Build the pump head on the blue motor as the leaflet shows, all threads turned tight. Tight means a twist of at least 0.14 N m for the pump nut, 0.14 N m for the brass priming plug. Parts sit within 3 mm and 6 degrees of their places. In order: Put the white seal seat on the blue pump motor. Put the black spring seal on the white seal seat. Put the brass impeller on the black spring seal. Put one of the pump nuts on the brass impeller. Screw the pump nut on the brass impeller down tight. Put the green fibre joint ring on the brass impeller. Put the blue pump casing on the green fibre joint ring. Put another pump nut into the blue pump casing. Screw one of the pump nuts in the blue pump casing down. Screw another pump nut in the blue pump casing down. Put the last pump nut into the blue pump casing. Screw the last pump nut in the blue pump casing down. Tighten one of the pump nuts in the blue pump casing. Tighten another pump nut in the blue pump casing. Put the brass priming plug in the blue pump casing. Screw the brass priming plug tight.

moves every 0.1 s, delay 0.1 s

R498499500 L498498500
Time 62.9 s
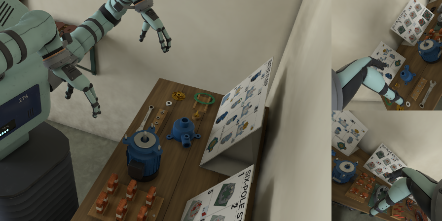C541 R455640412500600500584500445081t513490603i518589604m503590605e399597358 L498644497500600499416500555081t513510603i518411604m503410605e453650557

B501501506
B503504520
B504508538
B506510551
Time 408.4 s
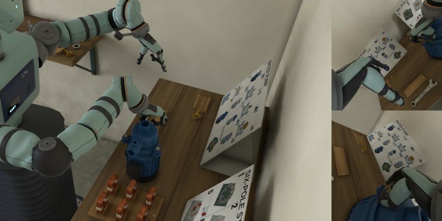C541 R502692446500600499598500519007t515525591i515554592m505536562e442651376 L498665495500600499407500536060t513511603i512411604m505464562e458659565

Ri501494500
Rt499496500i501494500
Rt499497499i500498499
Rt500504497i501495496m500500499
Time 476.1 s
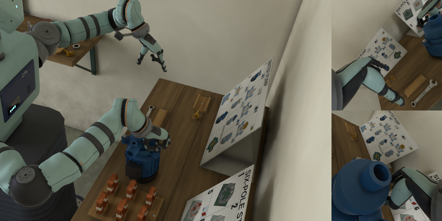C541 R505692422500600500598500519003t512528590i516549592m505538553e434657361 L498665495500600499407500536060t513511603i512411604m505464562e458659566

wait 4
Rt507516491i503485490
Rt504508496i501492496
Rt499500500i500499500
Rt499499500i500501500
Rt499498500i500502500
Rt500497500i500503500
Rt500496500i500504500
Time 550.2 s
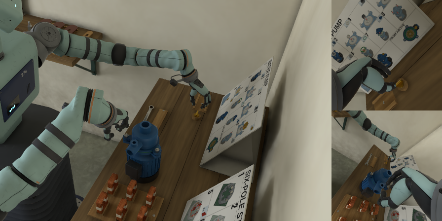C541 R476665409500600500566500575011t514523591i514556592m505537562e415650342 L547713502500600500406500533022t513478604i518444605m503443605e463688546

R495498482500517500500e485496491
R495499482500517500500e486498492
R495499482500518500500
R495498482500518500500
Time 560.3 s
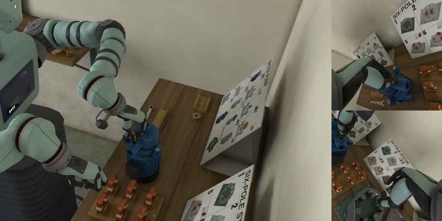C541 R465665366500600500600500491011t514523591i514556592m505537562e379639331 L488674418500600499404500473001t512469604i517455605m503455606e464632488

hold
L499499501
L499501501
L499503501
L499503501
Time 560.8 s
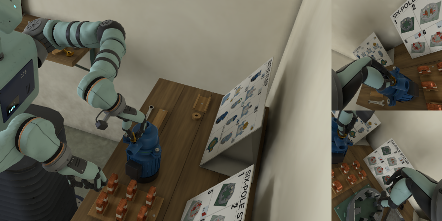C541 R465665366500600500600500491011t514523591i514556592m505537562e379639331 L488675418500600499404500473001t512469604i517455605m503455606e464632487

L499501501
hold
hold
L498499502500522501500e513521516
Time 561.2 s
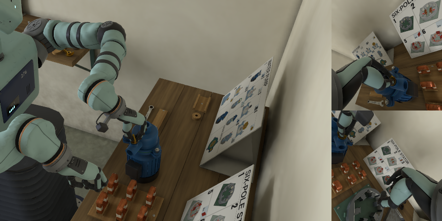C541 R465665366500600500600500491011t514523591i514556592m505537562e379639331 L488676418500600499404500473001t513469604i517455605m503455606e464633487

L498500502500544501500
L498500502499551500500
L498500502500551500500
L498500502500551500500e509545523
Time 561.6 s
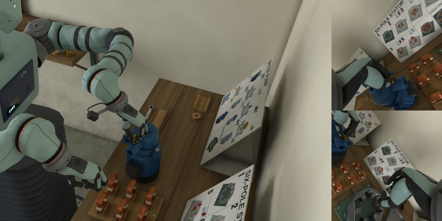C541 R465665366500600500600500491011t514523591i514556592m505537562e379638331 L488676417499600500406499534001t513468604i517455605m503455605e472650501

L498500502500551500500
L498500502500551501500
L499500502500551501500
L499500502500552501500e496521492
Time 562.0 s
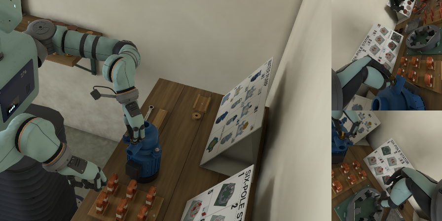C541 R465665366500600500600500491011t514523591i514556592m505537562e379638331 L487676418499600501457499590001t513468604i517455605m503456605e473663506

L499500502500552500500
L499500502499552500500
L499500502500551501500
L500500502500551501500
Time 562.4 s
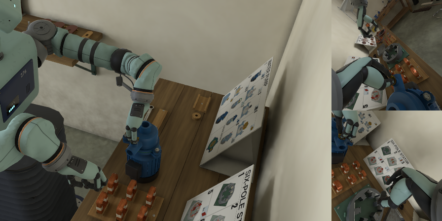C541 R465665366500600500600500491011t514523591i514556592m505537562e379638331 L487676418499600501534499594001t513468604i517455605m503456605e471663496

L500500502500548500500
L499500501500530500500
L499500501500511500500
Lt498485495i500511496
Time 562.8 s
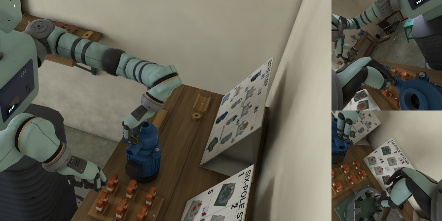C541 R465665366500600500600500491011t514523591i514556592m505537562e379638331 L487676418499600501578500562000t514469604i517455605m503457605e467656485

hold
L499499501500500500500
hold
Li499509496
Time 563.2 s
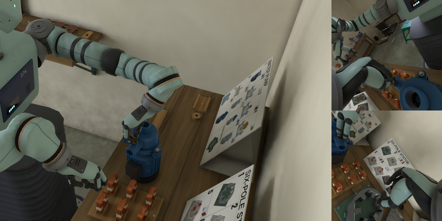C541 R465665366500600500600500491011t514523591i514556592m505537562e379638331 L487676418499600501579500561001t514469604i519455605m503457605e466655485

hold
Lt498487495i499508497m500503499
Lt499494498i499503499m500501499
Lt500501500i499500500m500499500
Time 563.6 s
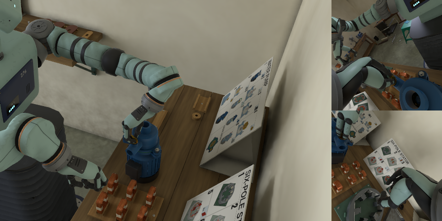C541 R465665366500600500600500491011t514523591i514556592m505537562e379638331 L487676418499600501579500561003t514471605i518454606m503455605e466655485

Lt500501500i500499500
Lt500502500i500498500m500498500
L499499502t500502500i500498500m500498500
Lt500504500i500495500m500495500
Lt499505500i500494500m500492500
Lt499503500
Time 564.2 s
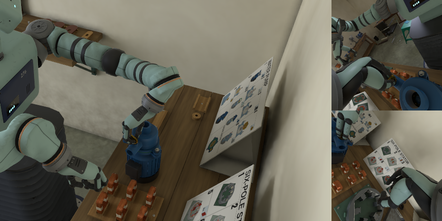C541 R465665366500600500600500491011t514523591i514556592m505537562e379638331 L487676418499600501579500561010t514474605i519451605m503452605e467656485

Lt499501500i499497500
Lt499499500
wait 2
Rt500503500i500498500
Rt501503498i501496498 L499497501
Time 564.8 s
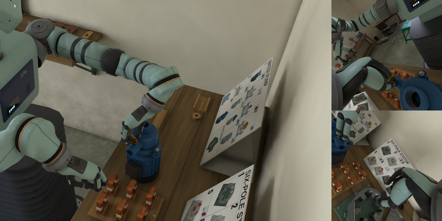C541 R465665366500600500600500491011t514523591i514556592m505537562e379638331 L487676418499600501579500561016t513475605i518447605m503446605e467656485

Rt500500499i500498500 L499490501
Rt500501499i500497499 L499483502
Rt501507498i501493497m500500498 L499480505500500499500
Rt501500500i500499500m499500500 L499481507
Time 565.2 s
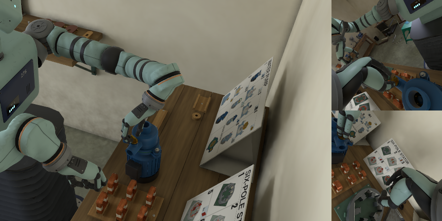C541 R465665366500600500600500491007t514525590i515552591m506537562e379638331 L487671418499600501579500561016t513475605i518447605m503446605e466651484

Rt500500501i499502501m500500501 L500483510
Ri499504502 L501485513
L501488516
L500491518
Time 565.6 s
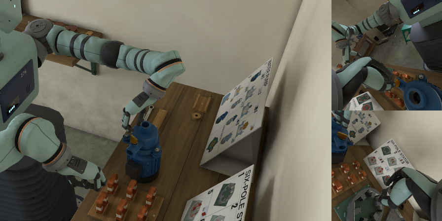C541 R465665366500600500600500491006t515526590i515553591m505537563e379638331 L488664422500600501579500561016t513475605i518447605m503446605e467648488

L501493519
L502495519
L501497520
L501498520500499500500
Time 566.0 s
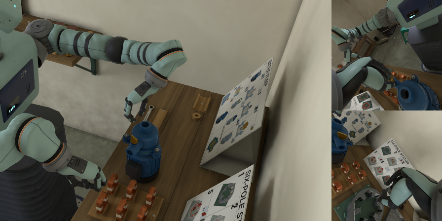C541 R465665366500600500600500491006t515526591i515553591m506537563e379638331 L489662430500600501579500561016t513475605i518447605m503446605e471649496

L502499519500492501500
L502499519500485501500
L502499520500482500500
L501500520500482500500
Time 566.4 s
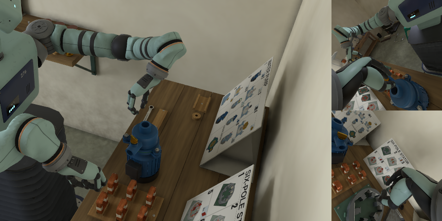C541 R465665366500600500600500491006t515526591i515553591m506537563e379638331 L490662438500600501568500573016t513475605i518447605m503446605e473654508

L501500520500482500500
L502500519500482500500
L502500519500483501500
R500498502500499500500 L502499520500482501500e500509523
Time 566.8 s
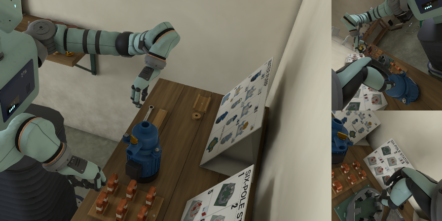C541 R465665366500600500600500491006t515526591i515553591m506537563e379638331 L491663446500600501545499589016t513475605i518447605m503446605e474658520

R502498506500492500500 L502499520500482500500
R504498513500485500500 L502500519500482500500
R512496528500482500500 L502499519500482500500
R519495543500482499500 L502499519500483500500
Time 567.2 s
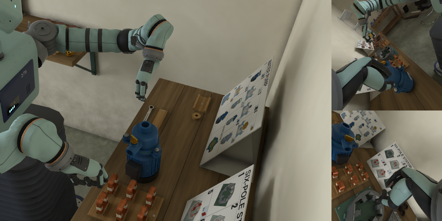C541 R467665370500600500600500506006t515526591i515553591m506537563e385641331 L492663455499600501518499598016t513475605i518447605m503446605e473661532

R522495551500482499500 L502500520500483500500
R523495551500481500500 L502500520500482500500
R522495551500481500500 L502500520500482500500
R521496551500482499500 L501499519500482500500
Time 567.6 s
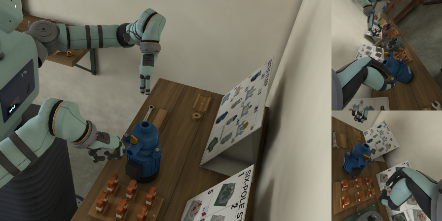C541 R477663392499600500594501535006t515526591i515553591m506537563e406644338 L493664463499600501491499600016t513475605i518447605m503446605e470660543

R521498550500482499500 L501499519500482500500e493501519
R520503548501482499500 L501499519500482500500
R516511539501482499500 L502500519500482500500
R511518526500483499500 L502500518500482500500
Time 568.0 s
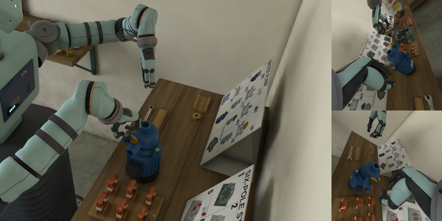C541 R486664413500600500581500559006t515526591i515553591m506537563e423648349 L494664472499600501463499593016t513475605i518447605m503446605e466659552

R506516513501490499500 L501499517500483500500
R501510503501497499500 L501499517500483499500
R498504499 L501499518500482499500
R498501499500500500500 L501499518500482500500
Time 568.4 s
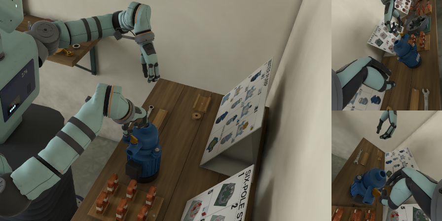C541 R489671419500600500572500569006t515526591i515553591m506537563e426653351 L496665479500600500439500579016t513475605i518447605m503446605e461656560

L501499518500482500500
R499499500 L502499518501482500500
L502499518501482500500
L501499518500482500500e492494509
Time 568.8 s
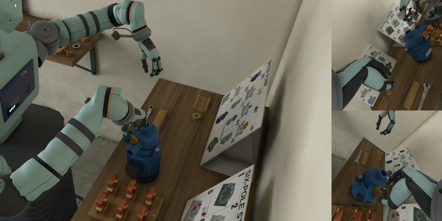C541 R488671419500600500572500569006t515526591i515553591m506537563e426653351 L497665488500600500419499559016t513475605i518447605m503446605e457651566

L501499518500482500500
L501499516500484500500
L500499510500490499500
hold
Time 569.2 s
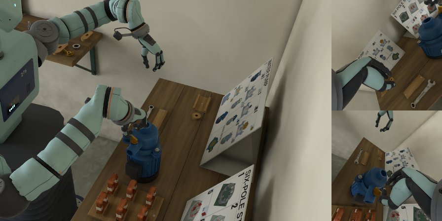C541 R488671419500600500572500569006t515526591i515553591m506537563e426653351 L497665495499600500407500537016t513475605i518447605m503446605e453649570

hold
hold
hold
hold
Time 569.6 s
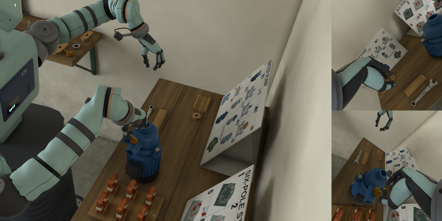C541 R488671419500600500572500569006t515526591i515553591m506537563e426653351 L498665496500600500407500536016t513475605i518447605m503446605e453648570

L498498499
L499498498
hold
hold
hold
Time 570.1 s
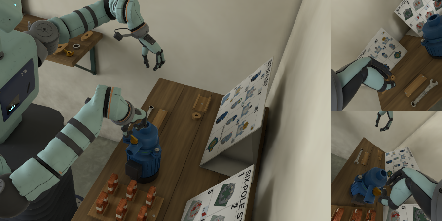C541 R488671419500600500572500569006t515526591i515553591m506537563e426653351 L498665495500600500407500536016t513475605i518447605m503446605e453648570

R498502500500498500500
R498506500500495500500
R499511500500494500500
R499515500500495500500
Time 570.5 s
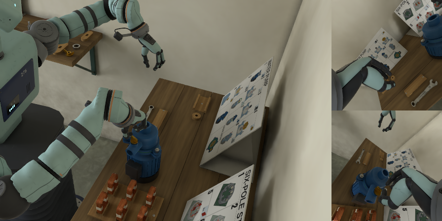C541 R488674419500600500568500573006t515526591i515553591m506537563e426655351 L498665495500600500407500536016t513475605i518447605m503446605e453648570

R499513499
R499507499
hold
hold
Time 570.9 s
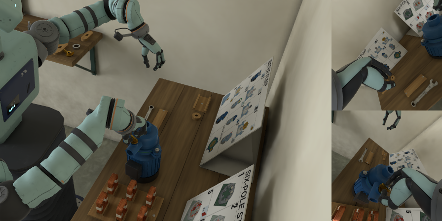C541 R488678418500600500566500575006t515526591i515553591m506537563e426658351 L498665495500600500407500536016t513475605i518447605m503446605e453648570

hold
Rt500506500i500495500
hold
Ri501495500
Rt500503500i501495500
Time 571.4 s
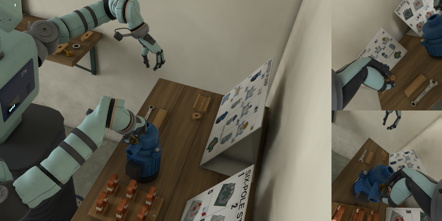C541 R489678418500600500567500575000t515531591i515549592m506537563e426658351 L498665495500600500407500536016t513475605i518447605m503446605e453648570

Rt500497500i501495500
Rt500499499i500499499
Rt500502497i500497497m500500498
Rt501506497i501495496m500500497
R498499499500512499500t501507497i501494496
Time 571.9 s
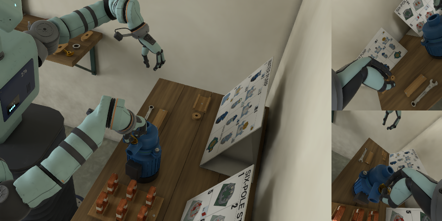C541 R489678419500600500567500575000t514530590i516546591m506537562e426658351 L498665495500600500407500536016t513475605i518447605m503446605e453648570

R498498499500533499500i501493497m500500497
R498498498500546500500m500500497e500478501
R498498498500551500500
R498499498500552500500m500500497
